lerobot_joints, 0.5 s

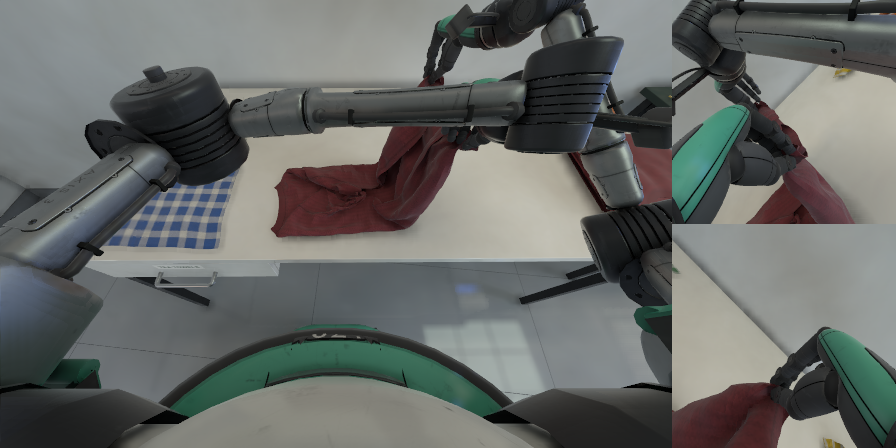R joints 54 38 -28 95 45 -68 11, 640 -208 1067, 29 8 -95, 91 29 30, 0, tips 14 36 124, 21 48 125, 8 49 126, -13 47 121, -28 49 109. L joints 87 -7 -82 97 29 -94 80, 420 -225 1066, 29 -8 -96, -92 27 -30, 0, tips 16 -44 124, 22 -57 125, 4 -53 125, -13 -50 121, -28 -52 110. Torso joints 283. Base. Head 0 54. Camera 108 -1 1321, 51 0 -86, 0 -100 0
{"right_j1.pos": 53.6, "right_j2.pos": 37.9, "right_j3.pos": -27.8, "right_j4.pos": 95.4, "right_j5.pos": 45.0, "right_j6.pos": -68.2, "right_j7.pos": 11.1, "right_grip.pos": 0, "right_thumb_x.pos": 14.2, "right_thumb_y.pos": 35.7, "right_thumb_z.pos": 124.2, "right_index_x.pos": 21.3, "right_index_y.pos": 48.1, "right_index_z.pos": 124.9, "right_middle_x.pos": 7.6, "right_middle_y.pos": 49.1, "right_middle_z.pos": 125.7, "right_ring_x.pos": -12.6, "right_ring_y.pos": 47.0, "right_ring_z.pos": 121.2, "right_little_x.pos": -28.0, "right_little_y.pos": 49.0, "right_little_z.pos": 109.5, "left_j1.pos": 86.8, "left_j2.pos": -7.2, "left_j3.pos": -81.6, "left_j4.pos": 97.2, "left_j5.pos": 28.8, "left_j6.pos": -93.6, "left_j7.pos": 79.8, "left_grip.pos": 0, "left_thumb_x.pos": 16.0, "left_thumb_y.pos": -44.3, "left_thumb_z.pos": 124.2, "left_index_x.pos": 22.0, "left_index_y.pos": -56.9, "left_index_z.pos": 125.4, "left_middle_x.pos": 4.2, "left_middle_y.pos": -52.9, "left_middle_z.pos": 124.9, "left_ring_x.pos": -12.6, "left_ring_y.pos": -49.6, "left_ring_z.pos": 121.2, "left_little_x.pos": -27.9, "left_little_y.pos": -51.9, "left_little_z.pos": 109.6, "t1.pos": 282.6, "forward.pos": 0.0, "left.pos": 0.0, "turn_left.pos": 0.0, "pan.pos": 0.0, "tilt.pos": 54.5}

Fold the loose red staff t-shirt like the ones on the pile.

{"right_j1.pos": 52.9, "right_j2.pos": 38.4, "right_j3.pos": -27.5, "right_j4.pos": 95.1, "right_j5.pos": 45.7, "right_j6.pos": -67.8, "right_j7.pos": 10.4, "right_grip.pos": 0, "right_thumb_x.pos": 19.3, "right_thumb_y.pos": 71.5, "right_thumb_z.pos": 106.5, "right_index_x.pos": 18.8, "right_index_y.pos": 28.9, "right_index_z.pos": 115.9, "right_middle_x.pos": 4.5, "right_middle_y.pos": 39.0, "right_middle_z.pos": 120.0, "right_ring_x.pos": -12.6, "right_ring_y.pos": 47.3, "right_ring_z.pos": 121.6, "right_little_x.pos": -27.9, "right_little_y.pos": 49.4, "right_little_z.pos": 109.4, "left_j1.pos": 87.8, "left_j2.pos": -7.8, "left_j3.pos": -82.9, "left_j4.pos": 95.9, "left_j5.pos": 30.1, "left_j6.pos": -92.0, "left_j7.pos": 80.6, "left_grip.pos": 0, "left_thumb_x.pos": 20.1, "left_thumb_y.pos": -78.1, "left_thumb_z.pos": 105.1, "left_index_x.pos": 19.8, "left_index_y.pos": -38.2, "left_index_z.pos": 117.2, "left_middle_x.pos": 4.7, "left_middle_y.pos": -44.4, "left_middle_z.pos": 120.8, "left_ring_x.pos": -12.6, "left_ring_y.pos": -49.7, "left_ring_z.pos": 121.2, "left_little_x.pos": -27.8, "left_little_y.pos": -51.9, "left_little_z.pos": 109.6, "t1.pos": 282.4, "forward.pos": 0.0, "left.pos": 0.1, "turn_left.pos": 0.0, "pan.pos": 0.0, "tilt.pos": 54.4}
